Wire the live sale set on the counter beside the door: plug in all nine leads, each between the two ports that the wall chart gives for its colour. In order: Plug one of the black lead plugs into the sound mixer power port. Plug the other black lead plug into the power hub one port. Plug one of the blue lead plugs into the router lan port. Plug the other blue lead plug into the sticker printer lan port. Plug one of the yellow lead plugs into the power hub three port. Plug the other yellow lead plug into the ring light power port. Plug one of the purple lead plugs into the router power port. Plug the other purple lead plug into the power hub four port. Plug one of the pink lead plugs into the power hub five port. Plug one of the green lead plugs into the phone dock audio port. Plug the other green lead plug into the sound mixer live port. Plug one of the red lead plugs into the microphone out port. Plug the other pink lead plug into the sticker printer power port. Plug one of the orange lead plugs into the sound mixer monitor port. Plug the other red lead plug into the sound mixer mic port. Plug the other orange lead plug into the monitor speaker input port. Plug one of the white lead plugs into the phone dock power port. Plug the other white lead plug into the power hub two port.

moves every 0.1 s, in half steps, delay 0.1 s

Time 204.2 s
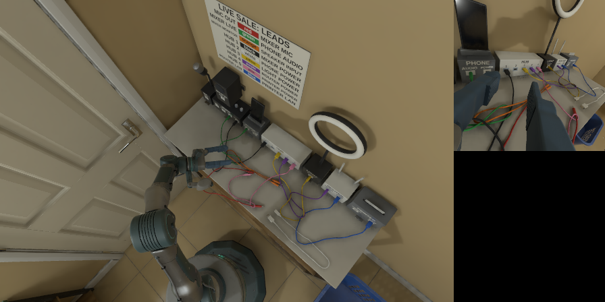C567 R467767343595530512512501401050e422686266

R512520377485556507500
R508524402486552507500
R505524432488544506500
R501516464494528504500
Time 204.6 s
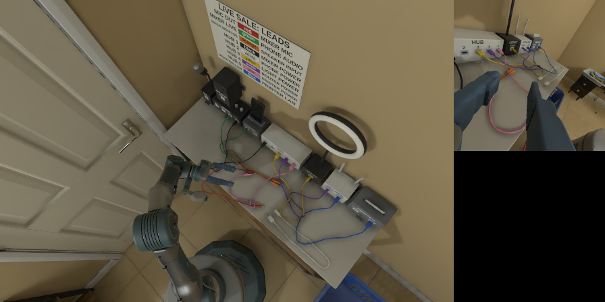C567 R469771321591534475476492403050e424686266

hold
hold
hold
hold
hold
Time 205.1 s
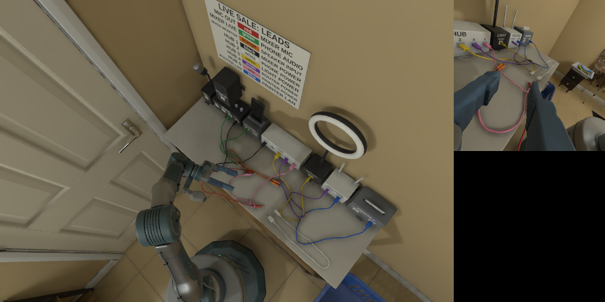C567 R469773318588534467469490406050e424688269

hold
R502500498
hold
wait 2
R507496476502502492480
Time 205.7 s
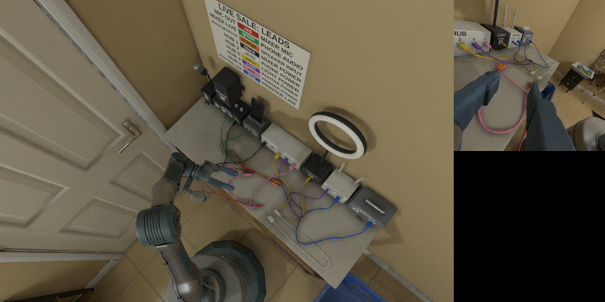C567 R469773318588534467468490406050e424688270

R517500452504504484500
R523520435497504480500
R525540432488502479500
R518548447485500481500
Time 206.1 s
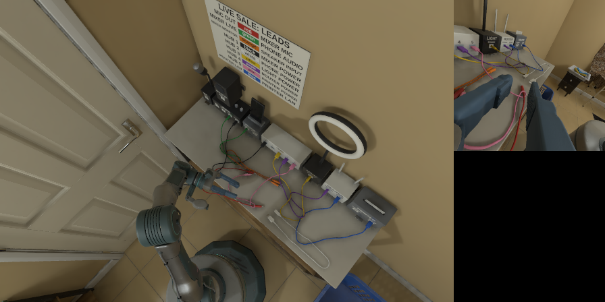C567 R473776308590524465466493406030e425688269

R511538464489500486500
R506522481493500493500
R502506492499500497500
hold
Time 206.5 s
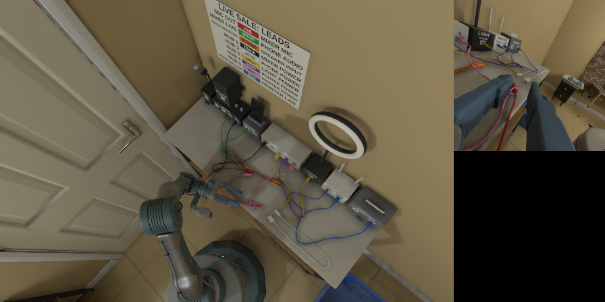C567 R475783302592513464465489407030e423694277

hold
R518522503505502510483
R534542507508504518500
R530544504505502514500
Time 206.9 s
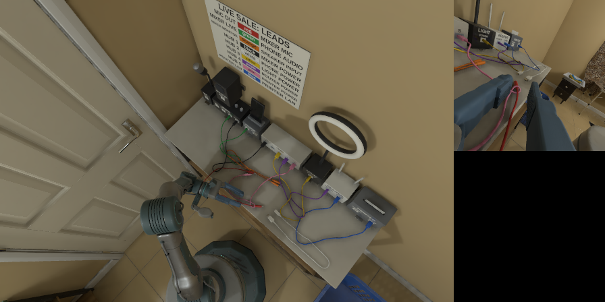C567 R477786303591518463465490407030e424694278

R510532500501500506500
R498522498
R500514498502500500487
hold
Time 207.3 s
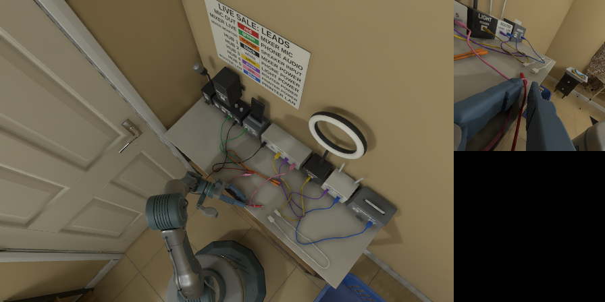C567 R480793304590522463464489407009e427696281

hold
R500498498
hold
hold
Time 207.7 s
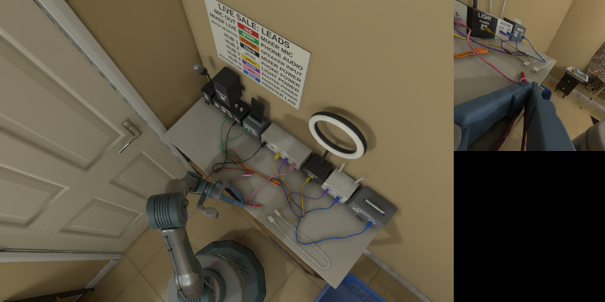C567 R480794304590522463464490407000e427697281

hold
hold
hold
hold
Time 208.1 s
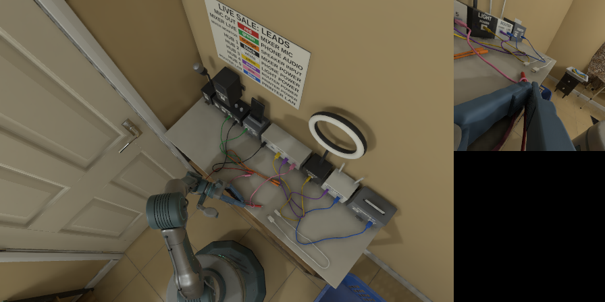C567 R480794304590522463464490407000e427697281

hold
hold
hold
hold
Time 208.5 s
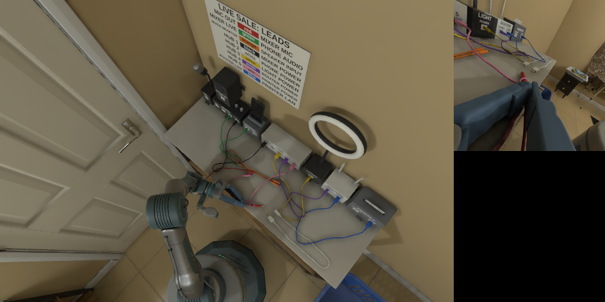C567 R480794304590522463464490407000e427697281

hold
hold
hold
hold
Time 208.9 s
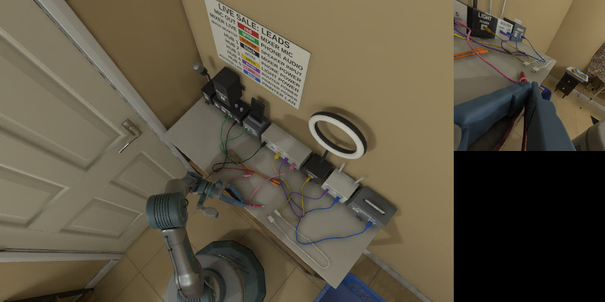C567 R480794304590522463464490407000e427697281

hold
hold
hold
R498498498
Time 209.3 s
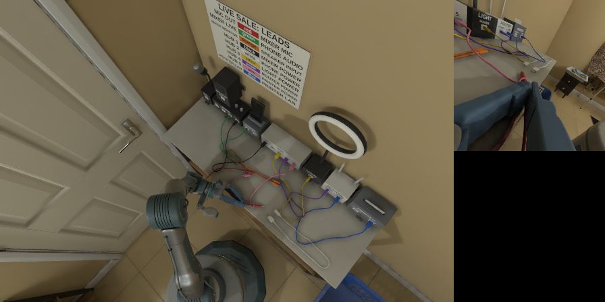C567 R480794304590522463464490407000e427697281

R490496501
R478492504
R463488506
R457486508
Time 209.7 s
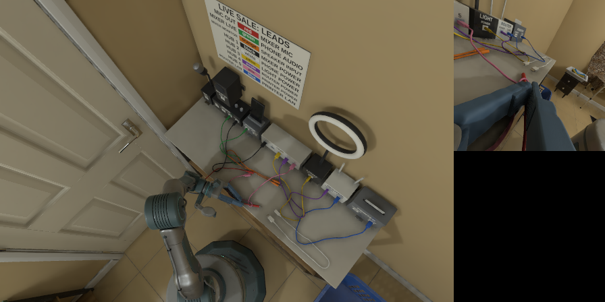C567 R477793304590522463464490407000e425697281

R471490505
hold
R502498498
hold
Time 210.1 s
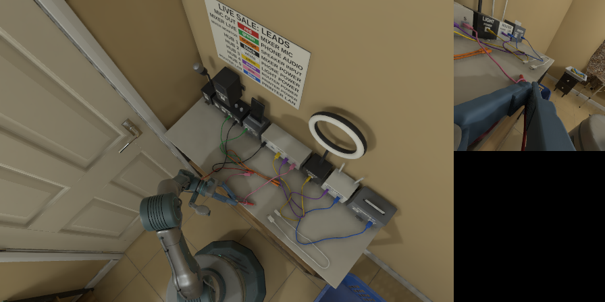C567 R471792306590522463464490407000e422697281

hold
hold
hold
hold
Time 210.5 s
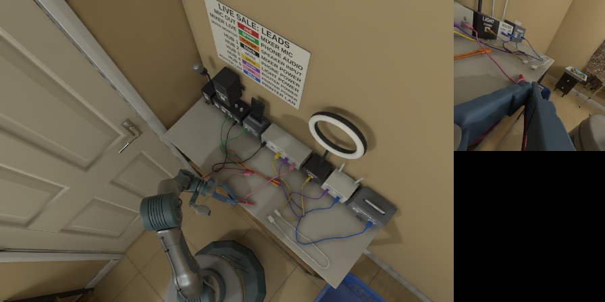C567 R472792306590522463464490407000e422697281

R500486496506496517500
R500474496513492533500
R501464492515490543500
R502468492513490542500
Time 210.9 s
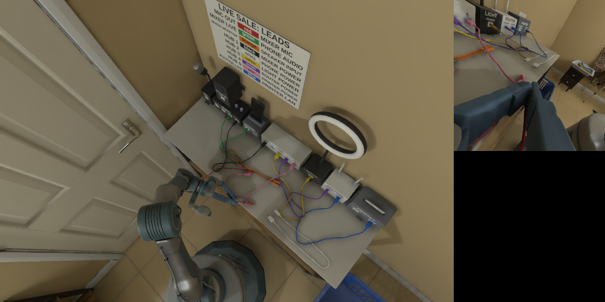C567 R472788305587538468469490405000e424690273

R506470496512490541500
R508472496511490543500
R510472493511490543500
R512472493509492543500
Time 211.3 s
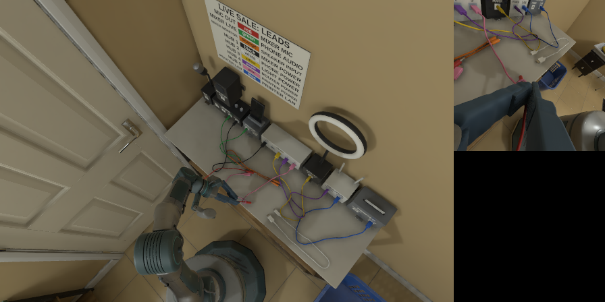C567 R473782305573565478480489403000e430679251

R514474495507492542500
R514476497507490542500
R516480497506490544500
R516480497505492542500
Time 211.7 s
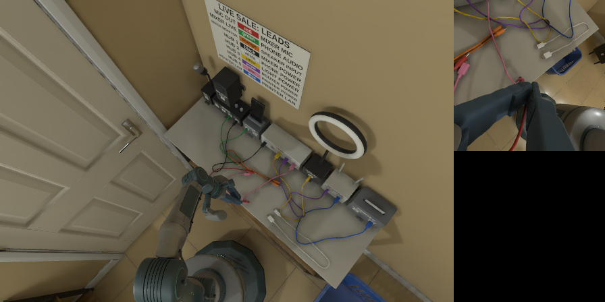C567 R476778304551585486490489401000e435674234

R512488500503494526500
hold
R498498498500500500500
hold
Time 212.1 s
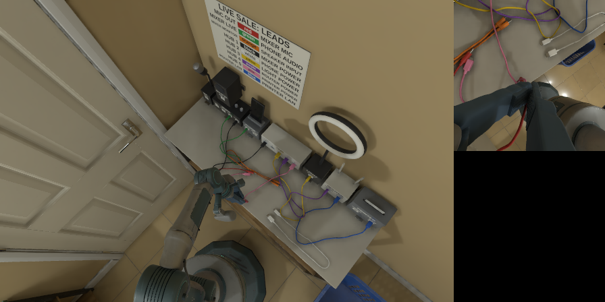C567 R478776304538592489496490401000e436673229

hold
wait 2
R498498498
hold
hold
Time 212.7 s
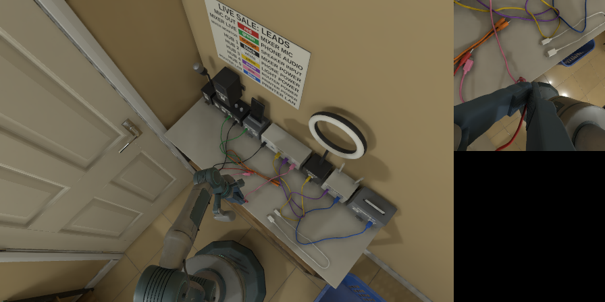C567 R477776304538592489495490401000e436673229

hold
R524494488
R546490478
R540488480
R512488494
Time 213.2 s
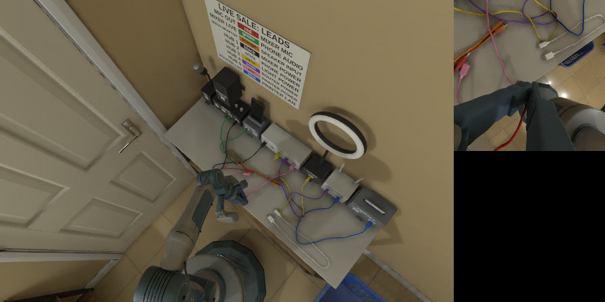C567 R482775302538592488495489401000e437673228

R470488512
R448488520
R482486504
R526484488
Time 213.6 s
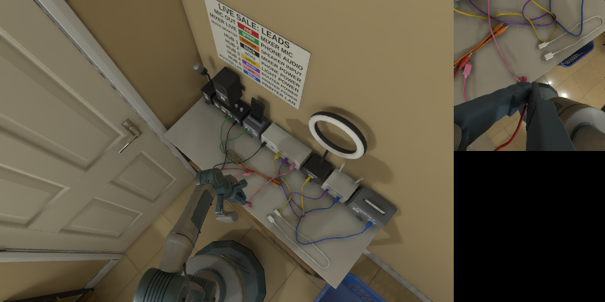C567 R479773303538592489495490401000e436673227

R510484494
R468484512
R486482504
R528480486
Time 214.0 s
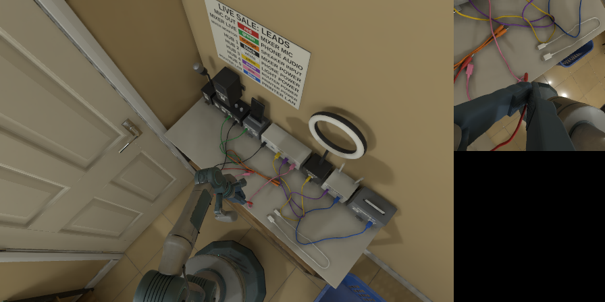C567 R478770304538592489495490401000e436673226

R518476490
R480476506
R470484510
R486492504
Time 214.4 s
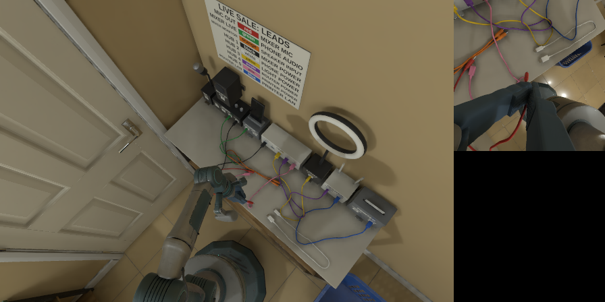C567 R479766303538592489495490401000e435672224

hold
R500498498
hold
hold
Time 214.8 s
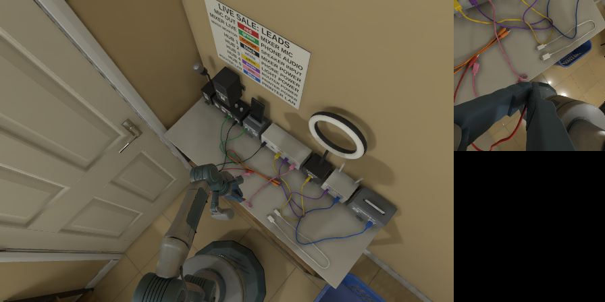C567 R477765304538592488495490401000e435672225

hold
hold
R490468512510492496500
R476436530520480490500
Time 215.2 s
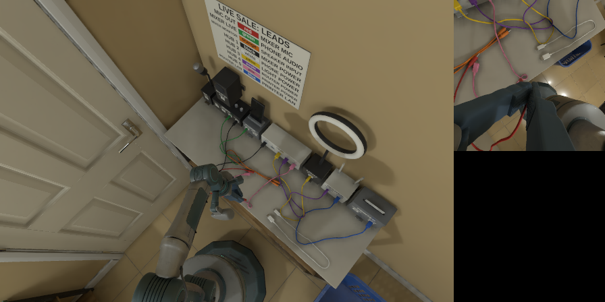C567 R477765304538592488495490401000e435672225

R454416556524468484500
R438420580525458481500
R425434599522454480500
R419448604519456482500
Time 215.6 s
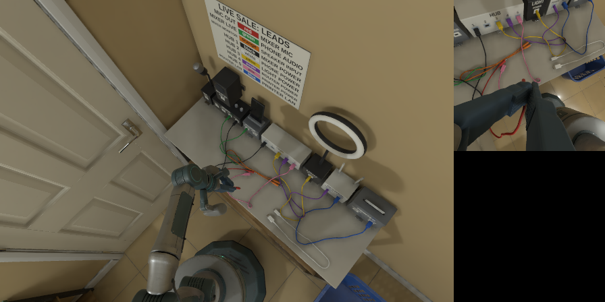C567 R469751315547587511516504401000e433672216

R414466609513458484500
R413480613511460484500
R412494614508462484500
R413506613507464483500
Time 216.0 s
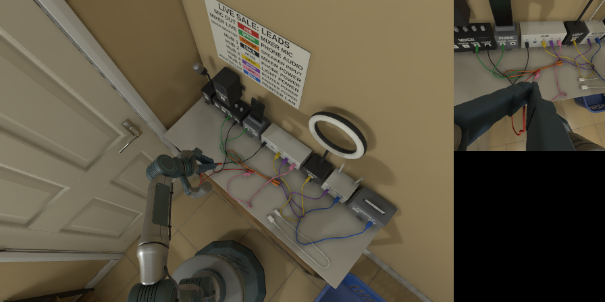C567 R451743337551579534545509411000e432672224

R415522610505468485500
R417534609504470486500
R422548607501470484500
R427562600499470484500
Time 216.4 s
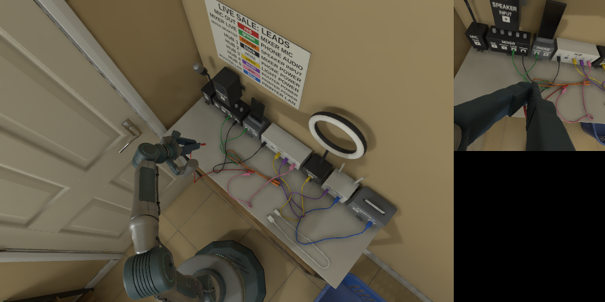C567 R433746361550572548565505424000e426676242

R435576590498472485500
R446582576496474484500
R465578552494480487500
R482562530496486491500
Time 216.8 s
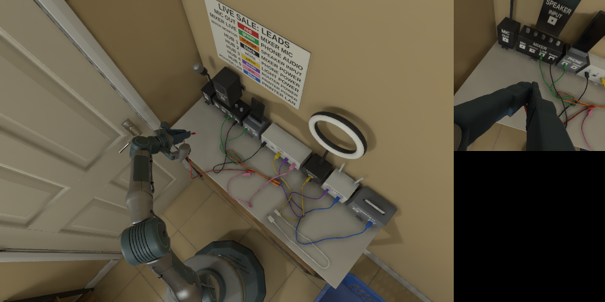C567 R419761380548568556578495438000e417684260

R495534510
R500512500
R503500496500498500500
hold
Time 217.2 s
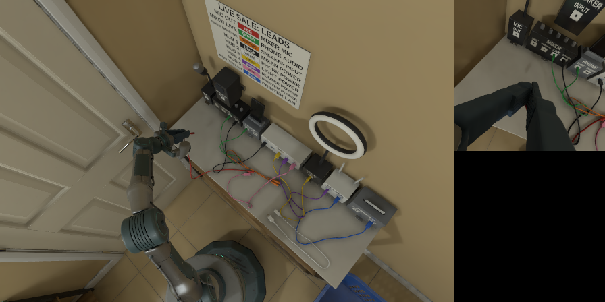C567 R416770384548567557582490443000e415687266

hold
R506504506509502491500
R508508516516502483500
R510512524520502478500
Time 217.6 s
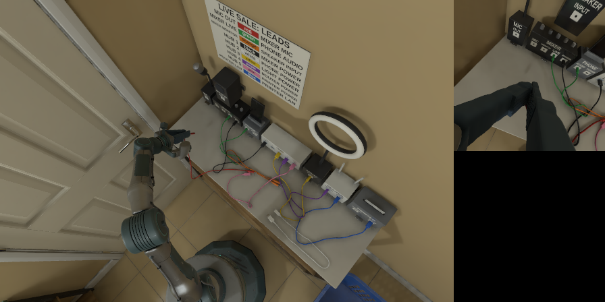C567 R416770385549564558581489443000e415688266

R513512527523500479500
R513514527525498482500
R510516528525494482500
R510520528525492483500
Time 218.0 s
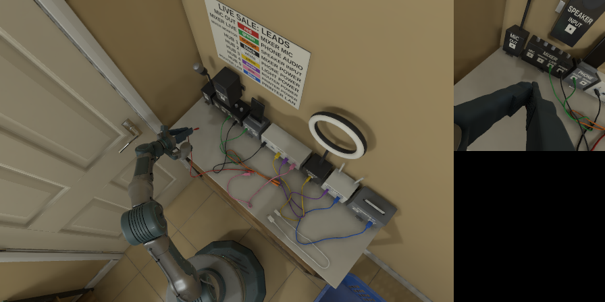C567 R419774391557547567580487441000e411693272

R509526529523490487500
R507530523522486489500
R505534517521484492500
R499540506515484495500
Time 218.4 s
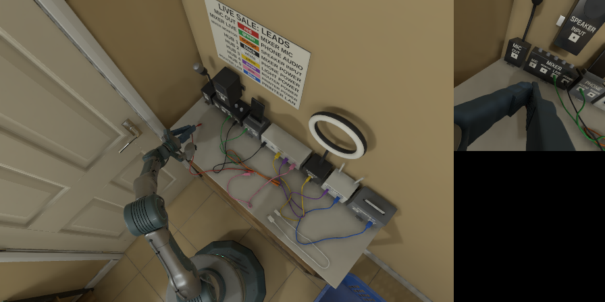C567 R420779397556530577582488445000e410698279

R494544499508486497500
R493542491504492497500
R495538486
R495528488
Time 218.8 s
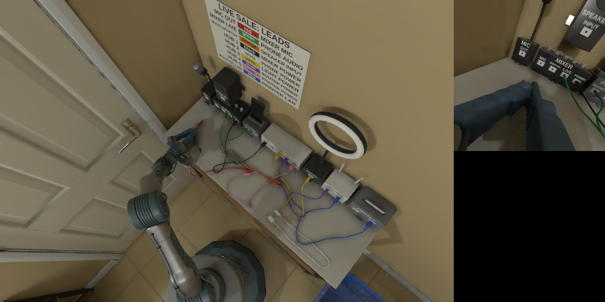C567 R419789398549523584587490452000e409703284

R497516492500500500516
R500504494
hold
hold
